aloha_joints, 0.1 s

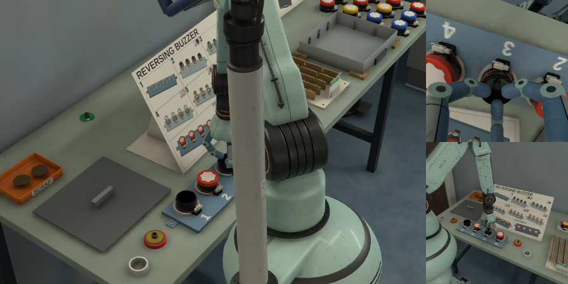R joints 35 34 134 18 8 -129, 273 -205 844, 0 -1 -100, 24 97 -1, 17, tips 0 -18 132, 14 8 132, -13 8 132. Torso joints 312. Base. Camera -493 927 1996, 45 -63 -62, -81 -59 1
[0.614, 0.593, 2.331, 0.311, 0.148, -2.248, 0.12, 0.000, -0.018, 0.132, 0.014, 0.008, 0.132, -0.013, 0.008, 0.132, 0.312, 0.000, 0.000, 0.000]

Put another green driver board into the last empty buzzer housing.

[0.614, 0.594, 2.331, 0.310, 0.148, -2.248, 0.14, 0.000, -0.019, 0.132, 0.015, 0.009, 0.133, -0.016, 0.009, 0.133, 0.312, 0.000, 0.000, 0.000]
